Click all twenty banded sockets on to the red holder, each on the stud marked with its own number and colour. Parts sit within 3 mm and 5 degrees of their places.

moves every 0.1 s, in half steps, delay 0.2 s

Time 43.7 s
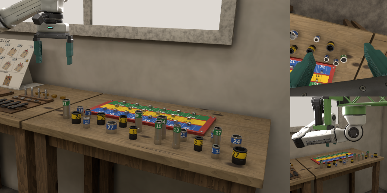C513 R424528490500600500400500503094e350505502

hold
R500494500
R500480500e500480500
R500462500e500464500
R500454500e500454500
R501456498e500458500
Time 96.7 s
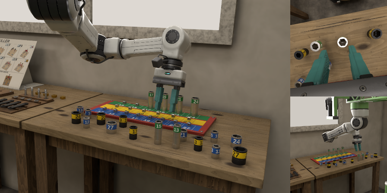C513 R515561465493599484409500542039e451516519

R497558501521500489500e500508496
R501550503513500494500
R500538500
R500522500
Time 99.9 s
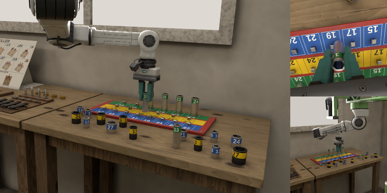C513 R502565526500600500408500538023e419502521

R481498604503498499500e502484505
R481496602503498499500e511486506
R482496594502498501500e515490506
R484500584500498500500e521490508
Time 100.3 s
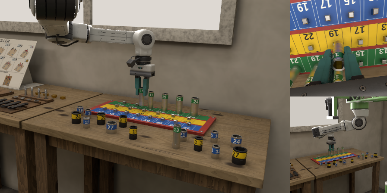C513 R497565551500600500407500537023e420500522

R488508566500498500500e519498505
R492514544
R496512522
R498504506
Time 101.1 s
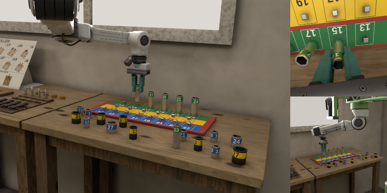C513 R494567566500600500407500536023e424499523

R501510498
R500512500
R500514500
R500514500
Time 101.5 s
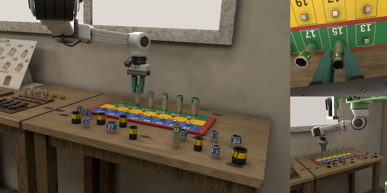C513 R494570566500600500407500536023e425501523

R501512498500498500500
R501514498
R501516498500500500500
R501518498
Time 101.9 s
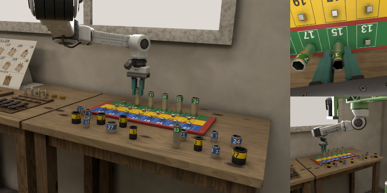C513 R494571566500600500406500535023e425502523

R501518498
R501522498
R501524498
R501528498
R501530498
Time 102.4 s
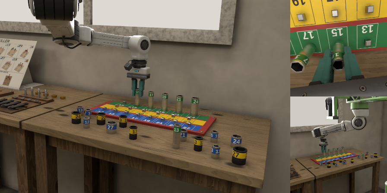C513 R494572566499600500406500535023e425502523

R501532498
hold
R501526498
hold
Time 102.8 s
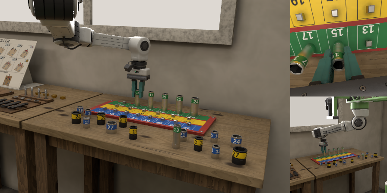C513 R494573566500600500406500535023e426503522

hold
R501510498
R501496498
R501494498
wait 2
R500498500
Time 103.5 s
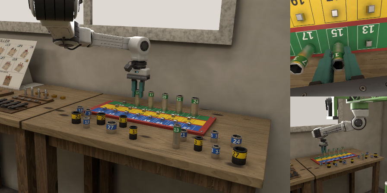C513 R494573566500600500406500535023e425503522

hold
hold
hold
R500498500500500500510
R500498500500500500507
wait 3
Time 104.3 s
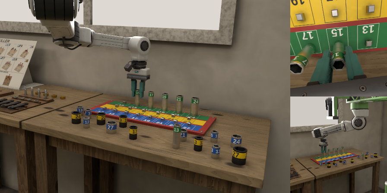C513 R494573566500600500406500535033e425503522

hold
hold
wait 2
R501464498
R501426496497498501510
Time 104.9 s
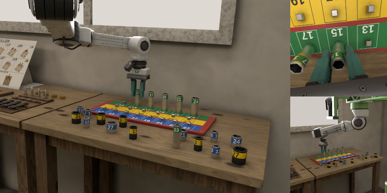C513 R494573566500600500406500535030e425503522

R505406487495496502500
R510414472493496502500e497458507
R521442444491496501500e498470506
R531476418490496503500
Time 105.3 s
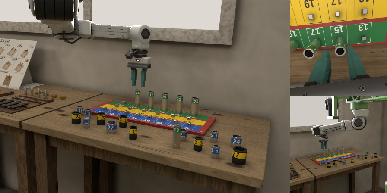C513 R496554562499600496406500533040e424495524

R536498404490496503500
R536506403493496502500
R538508403493496502500
R538508403490496503500
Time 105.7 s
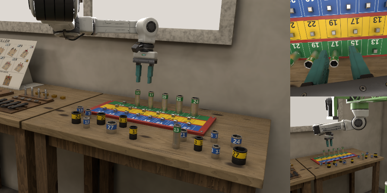C513 R502553544498600491405500530040e425496524

R536508403490494503500e523516500
R536508403491494501500
R538508403491496501500
R538510403493496502500
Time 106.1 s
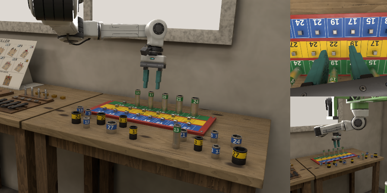C513 R511556521496599485403501526040e430500524

R538508403493496502500
R536508403490496503500e546520498
R536508403490496503500e548518497
R536508403491496501500e550522493
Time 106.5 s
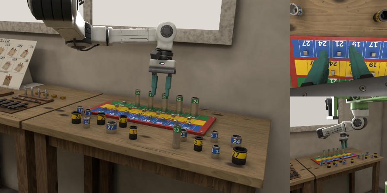C513 R519557503495598480403500524040e439505523

R538508403493496502500
R538508405493496502500
R536508409493496502500
R532506414493496502500
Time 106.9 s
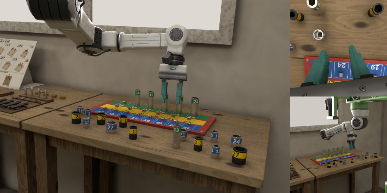C513 R528559479494596474402500520040e451510521

R528504425493496502500
R524504441494496500500e538510489
R515502465e522504493
hold
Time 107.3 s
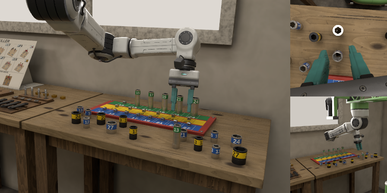C513 R533561465494595469402500518040e462514518

hold
hold
hold
hold
hold
